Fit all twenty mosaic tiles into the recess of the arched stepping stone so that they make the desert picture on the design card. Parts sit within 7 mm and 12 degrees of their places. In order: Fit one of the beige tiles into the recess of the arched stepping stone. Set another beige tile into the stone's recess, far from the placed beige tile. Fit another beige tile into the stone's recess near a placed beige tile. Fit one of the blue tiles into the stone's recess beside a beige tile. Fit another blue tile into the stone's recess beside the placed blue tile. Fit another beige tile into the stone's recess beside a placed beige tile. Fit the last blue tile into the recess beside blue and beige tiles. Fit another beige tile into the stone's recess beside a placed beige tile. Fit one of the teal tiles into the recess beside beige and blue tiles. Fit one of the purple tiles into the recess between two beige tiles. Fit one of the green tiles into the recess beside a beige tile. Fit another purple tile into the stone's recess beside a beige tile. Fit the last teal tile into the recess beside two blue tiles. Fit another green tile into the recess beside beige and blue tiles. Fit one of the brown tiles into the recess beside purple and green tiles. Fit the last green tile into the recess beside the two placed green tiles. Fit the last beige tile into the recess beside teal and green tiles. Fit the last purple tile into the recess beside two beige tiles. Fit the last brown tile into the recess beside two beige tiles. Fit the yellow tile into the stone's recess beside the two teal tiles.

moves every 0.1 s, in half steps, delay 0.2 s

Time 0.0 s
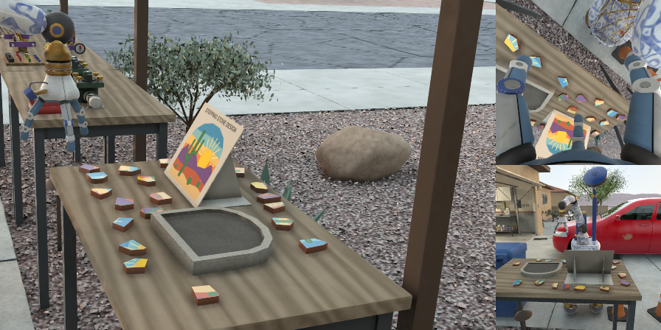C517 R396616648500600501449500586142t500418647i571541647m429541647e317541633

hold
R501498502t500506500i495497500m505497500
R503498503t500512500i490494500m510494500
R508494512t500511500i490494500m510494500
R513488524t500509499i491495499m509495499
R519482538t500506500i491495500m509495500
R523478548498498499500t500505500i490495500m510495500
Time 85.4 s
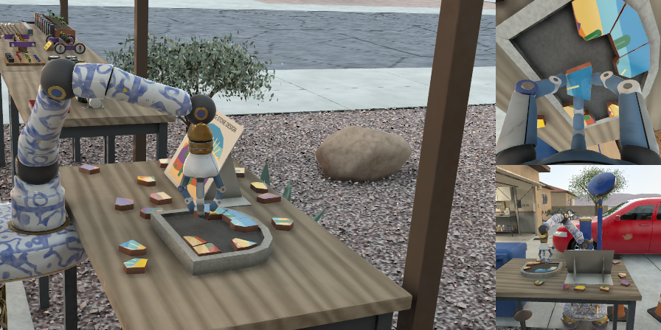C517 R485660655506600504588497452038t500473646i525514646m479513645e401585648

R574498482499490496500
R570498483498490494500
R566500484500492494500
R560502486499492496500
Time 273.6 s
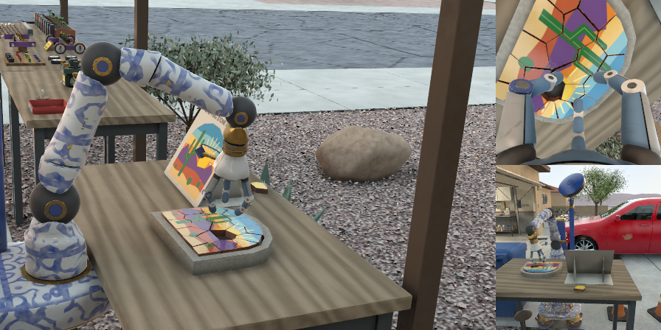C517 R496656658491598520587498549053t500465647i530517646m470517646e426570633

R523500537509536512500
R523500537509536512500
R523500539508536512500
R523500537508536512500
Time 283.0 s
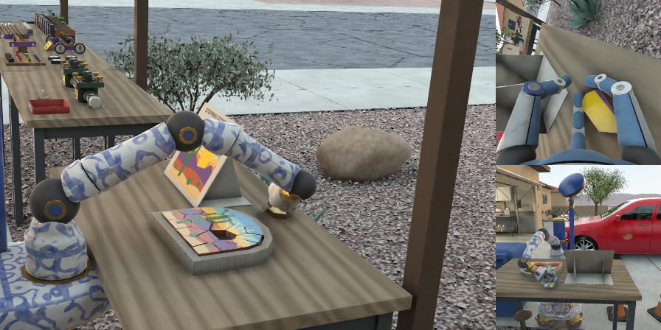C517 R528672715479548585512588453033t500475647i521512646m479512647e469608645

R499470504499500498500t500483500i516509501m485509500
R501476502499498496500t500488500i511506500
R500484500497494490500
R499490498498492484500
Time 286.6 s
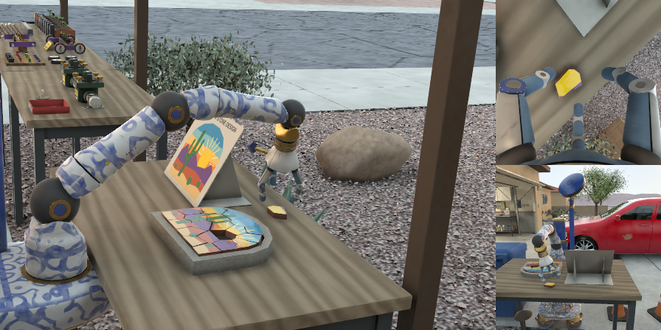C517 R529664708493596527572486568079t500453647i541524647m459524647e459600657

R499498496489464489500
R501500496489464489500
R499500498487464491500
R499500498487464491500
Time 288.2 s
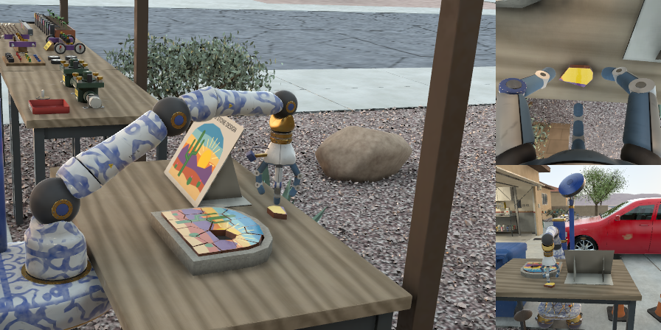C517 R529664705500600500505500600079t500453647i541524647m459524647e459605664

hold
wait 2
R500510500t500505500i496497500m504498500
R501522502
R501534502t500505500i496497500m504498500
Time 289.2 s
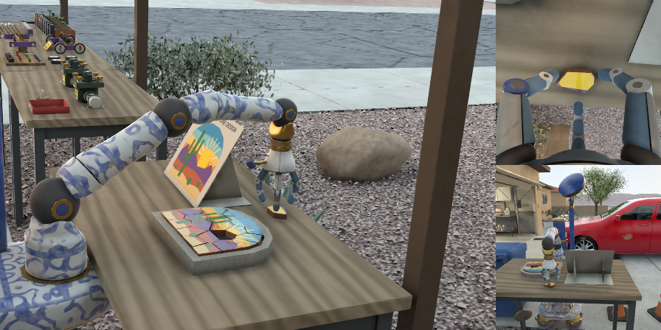C517 R529672706500600500506500600067t500460647i536521647m464521647e459606664

R500510500t500506500i496497500m505498500
Rt500506500i496497500m505498500
Rt500501500i496497500m504497500
Ri495498500m504497500
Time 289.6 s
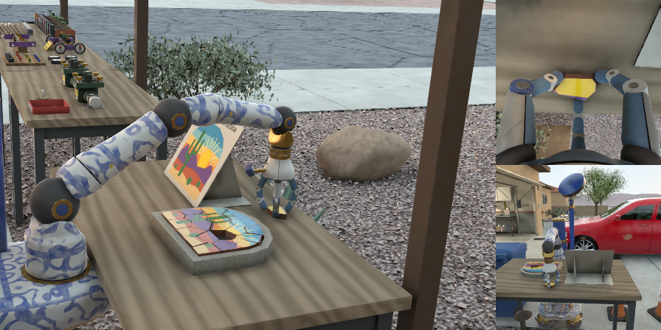C517 R529675706500600501507499600053t500468647i531518647m470518647e459605664

Rt500504499i496498499m504498499
Rt500512497i488494496m512493496
Rt500518494i480489492m520489492
Rt500519493i477487490m523487490
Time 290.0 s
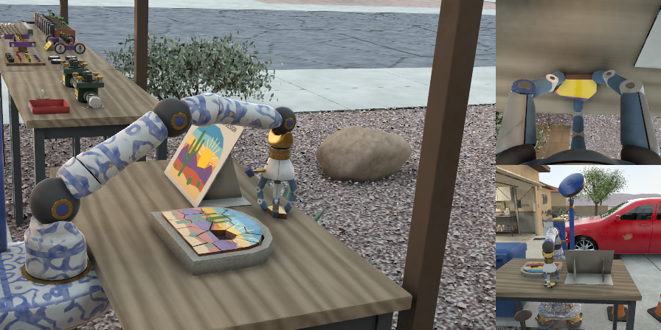C517 R529675706500600501507499600050t500468647i529516647m471516647e459605664

hold
Rt500517493
R500496500
R500490500i477488490m522487490
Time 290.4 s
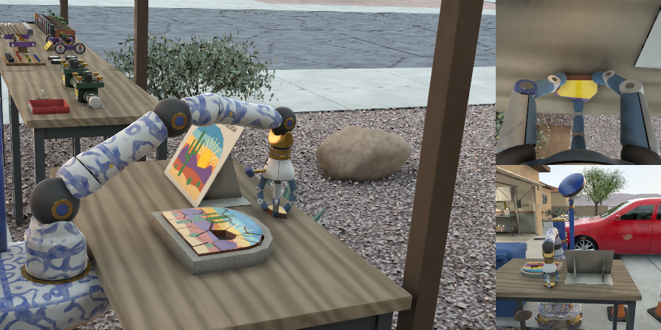C517 R529675706500600501507499600047t500471646i528516646m472516647e459605664

R499476498
R499462498
R496450495500506500500
R495448491500512500500
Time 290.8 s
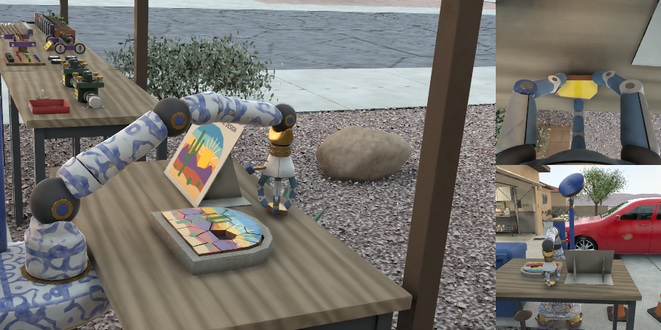C517 R529671706500600501507499600047t500471646i528516646m472517647e459605664

R491452484500520500500
R490464480500526500500e482476496
R487476475500532500500
R484486471500534500500
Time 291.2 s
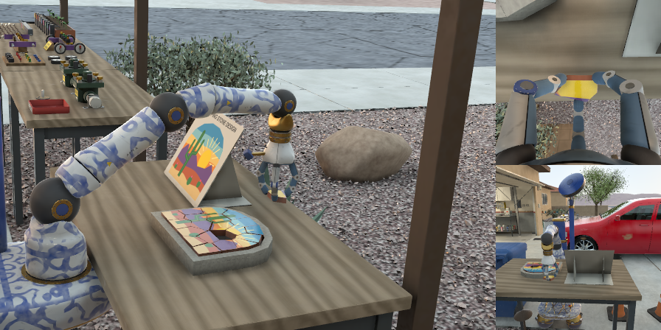C517 R528662703500600501520499598047t500471646i528516646m472517647e456600662

R483492469498538501500
R481496470499540502500
R481498470501540502500
R483498467500540500500
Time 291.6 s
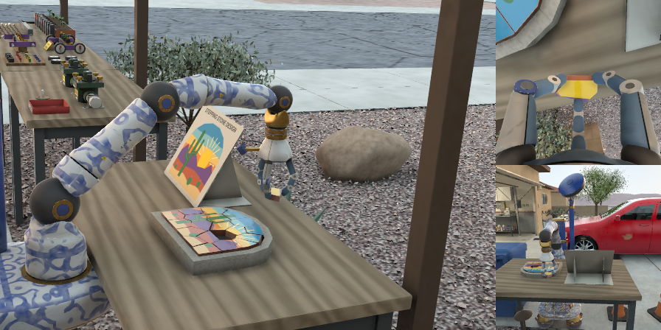C517 R524660697500600501546499589047t500471646i528516646m472517647e451594660

R483498467500540500500t500516494i477489490m523488489
R483500467498540501500
R483498467500540500500
R483498469500538500500
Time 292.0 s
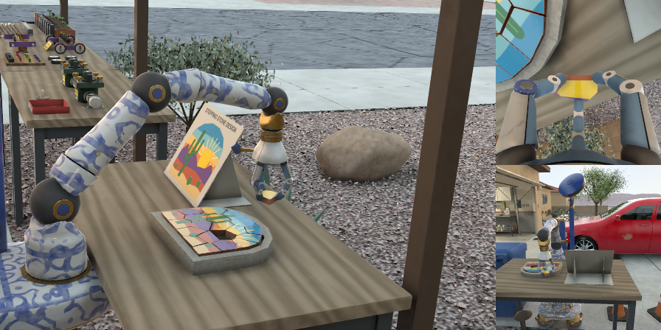C517 R521660690500600501570499572047t500471646i528517646m472517646e447588657

R483498469500538500500
R481500470498540501500
R481498470500540500500
R483498467500540500500
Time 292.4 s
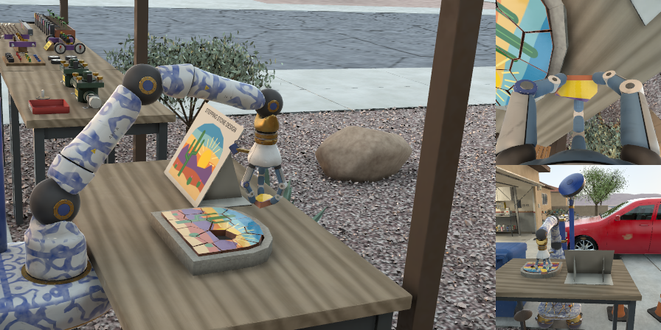C517 R517660684500600501587499549047t500471646i528517646m472517646e442583655

R483498467500538500500
R483498469498538501500
R483500469499540502500
R483500469500540500500
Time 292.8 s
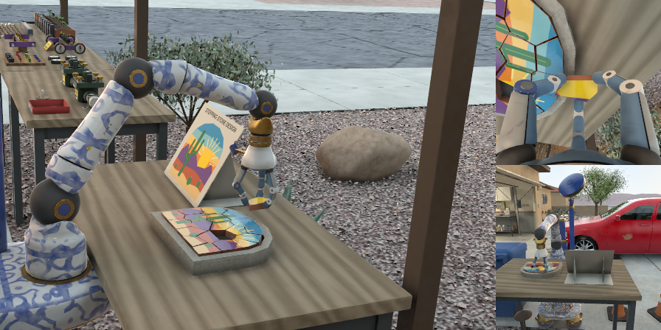C517 R513660677500600501597499522047t500471646i528517646m472517646e437580652

R483500467500540500500
R481498468500540500500i476490490m523488490
R483498469500540500500
R483498469500538500500
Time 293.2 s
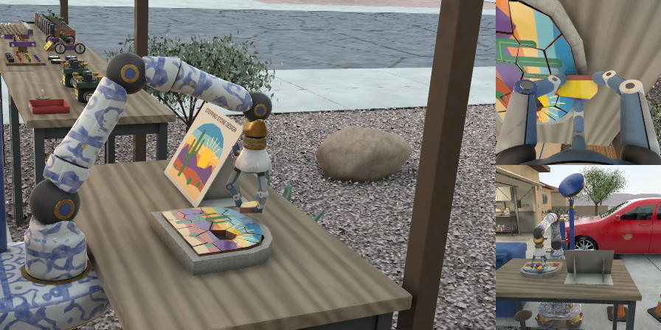C517 R510660670500600501600500493047t500471646i528517646m472517646e434577650

R483498469499538502500
R483498469499540502500
R483500469500540500500
R483500469500540500500
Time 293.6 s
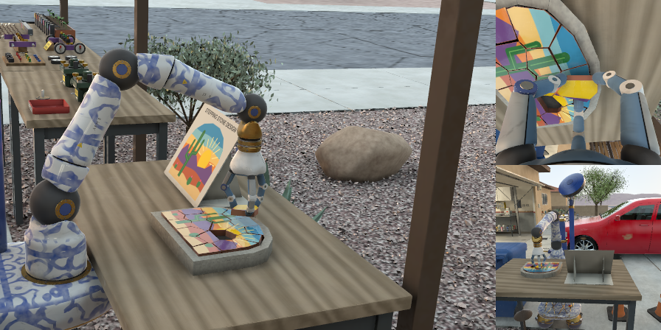C517 R507660664500600501593501465047t500471646i528517646m472517646e430574648

R483498467500540500500
R483498469498538501500
R483498467498538501500
R483500469500540500500
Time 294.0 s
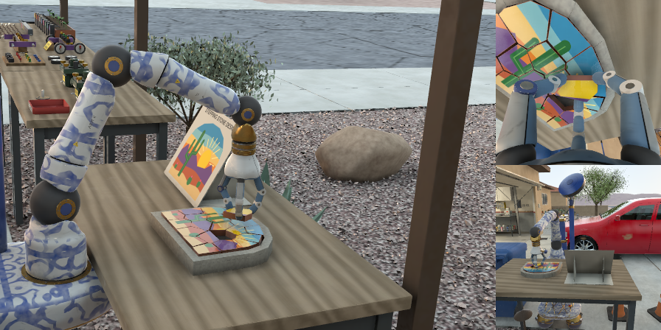C517 R503660657500600501579500439047t500471646i528517646m472517646e426572645

R483500469500540500500i476490490m523489490
R481498470500540500500
R483500469498538501500
R483502469498538501500
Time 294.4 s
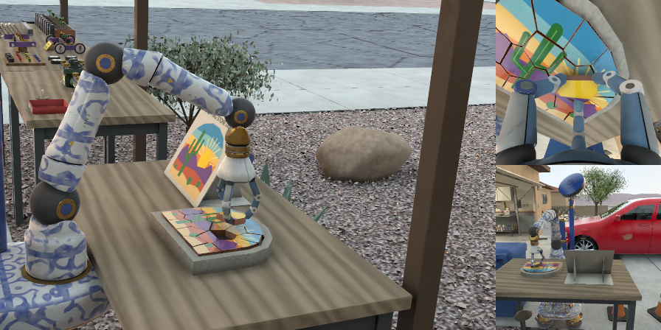C517 R500660651500600501558501419047t500471646i528517646m472517646e423570642

R484504473500534500500
R485504477500530500500
R490508480500524500500
R494510485500518500500
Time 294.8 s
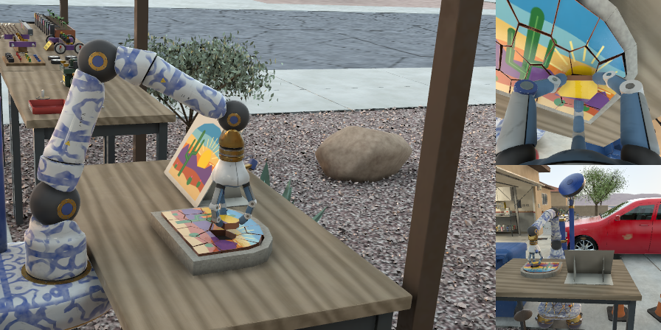C517 R496660645500600501536501407047t500471646i528517646m472517646e420569640

R495510491500510500500
R497506497
hold
R500500500
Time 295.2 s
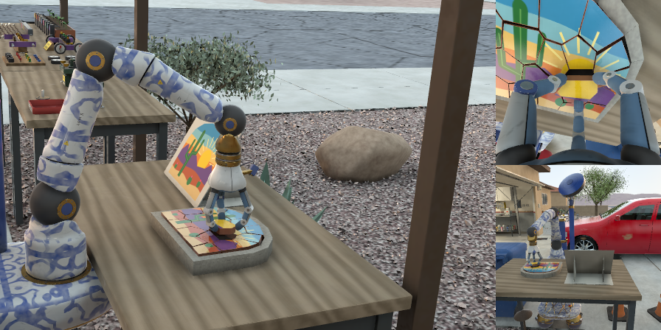C517 R495663643500600501528501404047t500471646i528517646m472517646e420569639

R500500500
hold
Ri476491490m524490490
R500500500500502500500
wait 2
R502500499499500504500
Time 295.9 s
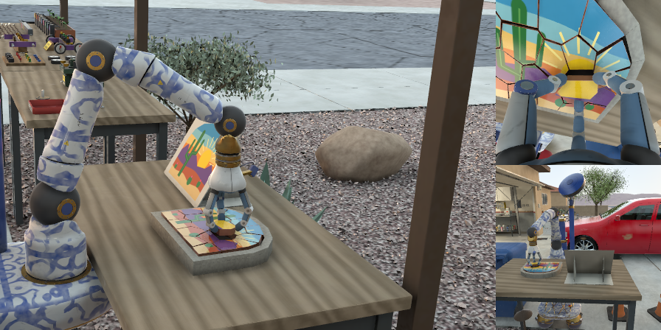C517 R495663643500600501527501404047t500472646i528518646m472518646e420569639

R502500499498502509500
R504502501496506516500e531516531
R504504501495508518500
R507506502494506516500
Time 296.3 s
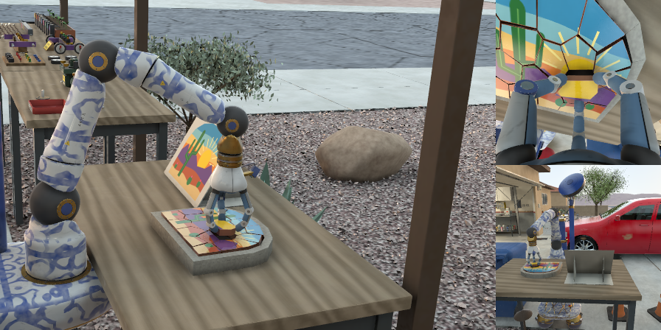C517 R496663643496600500526501404047t500472646i528518646m472518646e424571643

R504504501497504511500
R500504500498502507500
R500506500
R500506500
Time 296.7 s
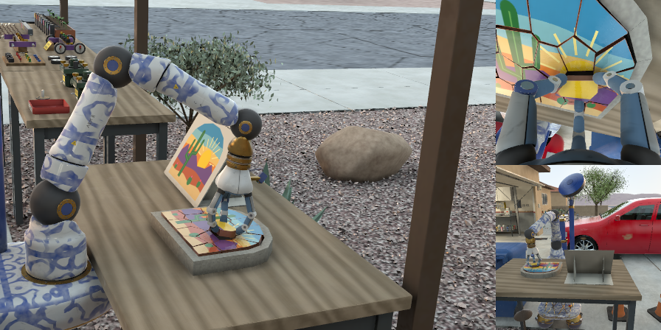C517 R496664643486599497522500403047t500472646i528518646m472518646e429574647

R500504500
hold
R502500499
hold
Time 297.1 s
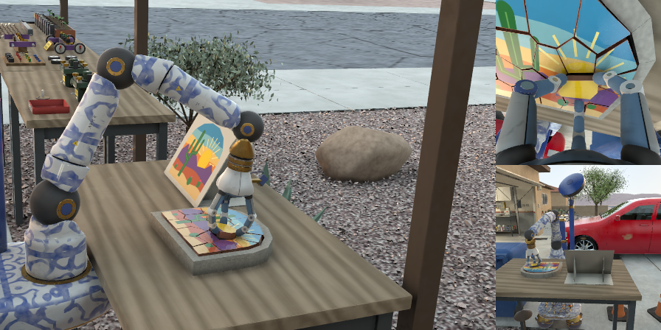C517 R496665643485599496522500402047t500472646i528518646m472518646e430574647

R504500501
hold
hold
R499500498501500498500
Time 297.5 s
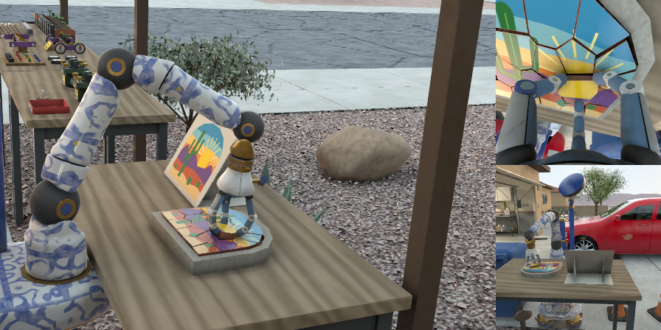C517 R497665643485599496522500402047t500472646i528518646m472518646e430575648

R498500499503500495500
R498500499504500493500
R498500499506500490500
R496502499505500488500t500514495m524490490
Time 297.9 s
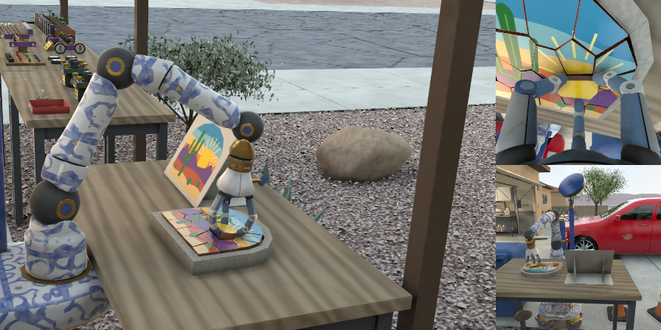C517 R497665643487599498522501402047t500472646i528518646m472518646e429573646

R496500499505500488500
R496500499504500491500
R498500499504500493500
hold
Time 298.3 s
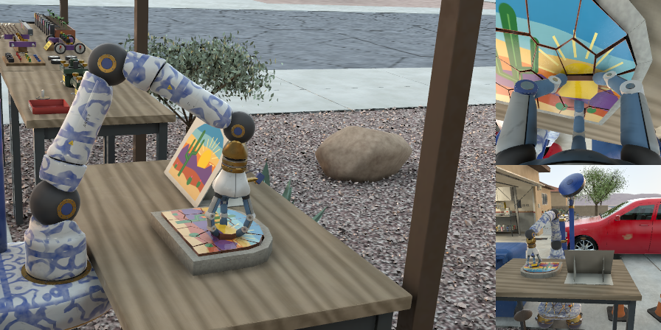C517 R496666643495600501522503403047t500472646i528518646m472518646e424571643

hold
hold
Rt500507498i487495496m513495496
R500498500t500501500i499500500m501500500
Rt500499500i501500500m499500500
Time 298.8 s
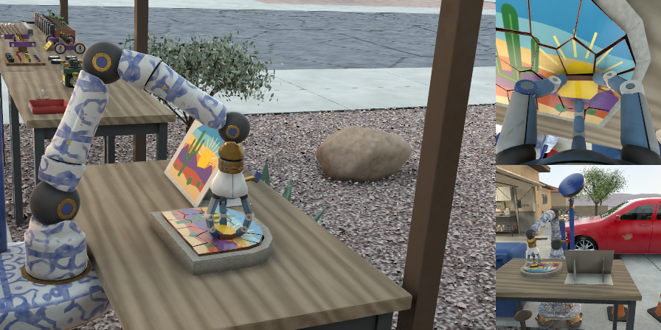C517 R496666643498600503522503403049t500471646i529519647m471519647e423570642

R500498500t500498500i501501500m499500500
R500496500t500498500i501501500m499501500
R500490500t500498500i502501500m498501500
R500478500t500490500i507503500m493504500
R498466501500498500500t500485500i511505500m489506500
R495456504500494500500t500481500i515507500m485507500
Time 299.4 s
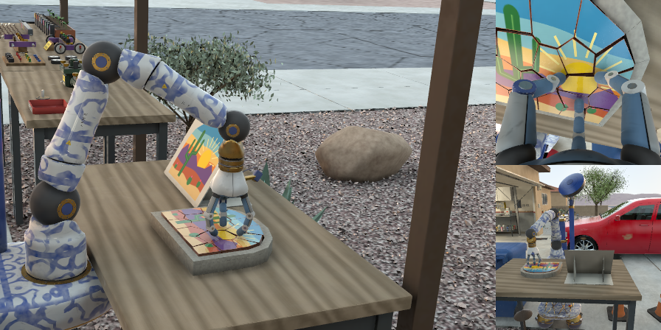C517 R496664643498600503522503403054t500468647i531520647m469520647e422570641

R490450509500488500500t500482500i516509500m484508500
R486456516500480500500t500483500i515509500m484508500
R481464522500474500500i509505500m491505500
R478472525500470500500
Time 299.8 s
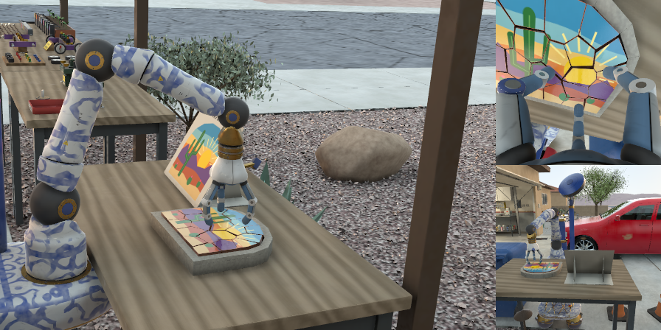C517 R495655644498600503528503404094t500446647i548528647m452528647e418568638

R474478528499466498500t500498500
R471482531499462498500
R471482531500462500500
R471484531500462500500
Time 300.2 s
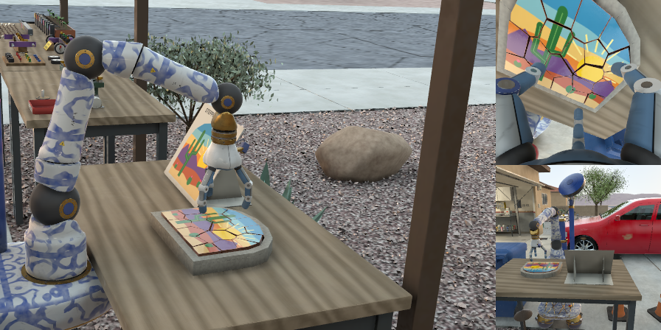C517 R490649649499600502550502413109t500438647i554531647m446531647e412567634

R471484531500462500500
R471482531500462500500
R472482528500464500500
R471484531500462500500
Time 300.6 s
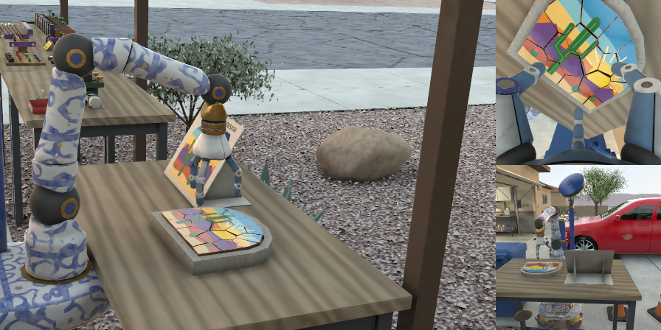C517 R483646656499600501572501430109t500437647i554531647m446531647e408566631

R471484531500462500500
R471482531500462500500
R470482529500464500500
R473484530500464500500
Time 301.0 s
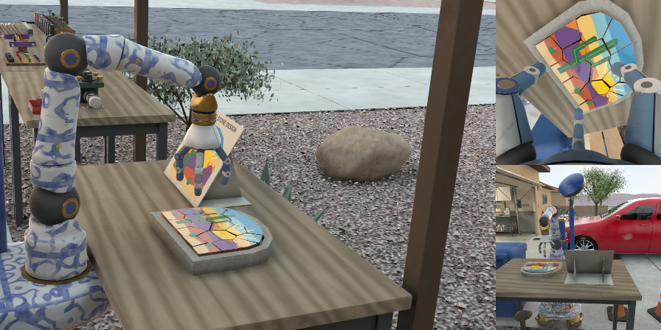C517 R477642662500600501588501453109t500437647i554531647m446531647e405565628

R473484530500464500500
R476486525500468500500
R477486523500472500500
R484490517500478500500
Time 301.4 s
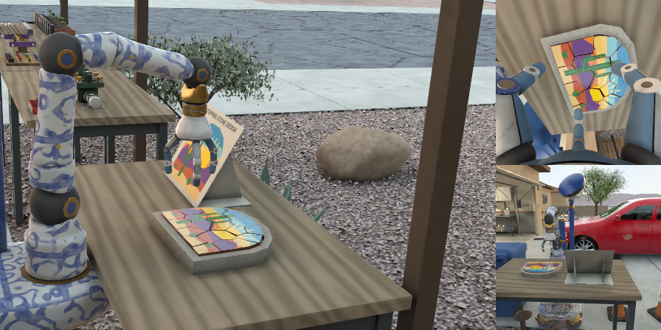C517 R471639668500600500597500477109t500437647i554531647m446531647e402565625

R489494513500484500500
R494496508501490502500
hold
hold
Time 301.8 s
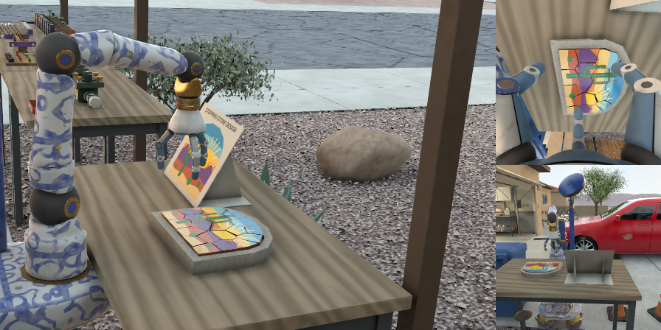C517 R468637671500600500600500492109t500437647i554531647m446531647e402565625

R500500500500500500500
hold
hold
hold
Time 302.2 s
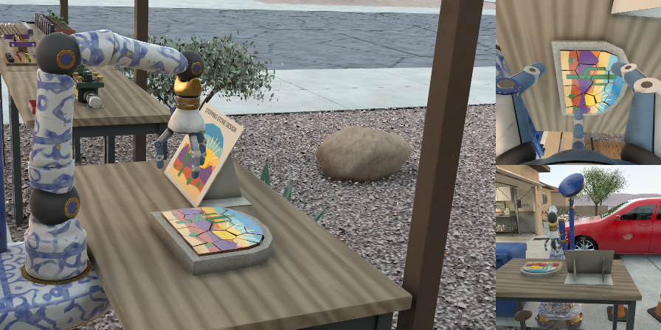C517 R468637672500600500600500493109t500437647i554531647m446531647e402565625

hold
hold
hold
hold
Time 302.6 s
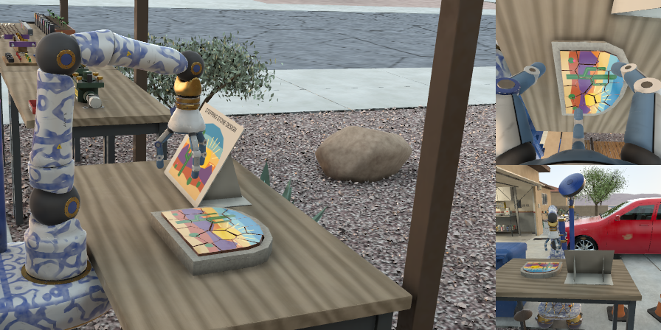C517 R468637672500600500600500493109t500437647i554531647m446531647e402565625

hold
hold
hold
hold
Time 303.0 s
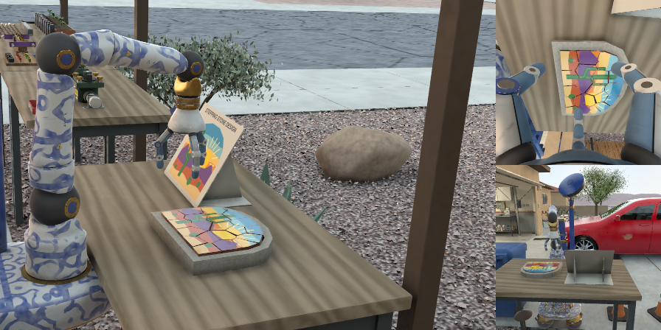C517 R468637672500600500600500493109t500437647i554531647m446531647e402565625

done
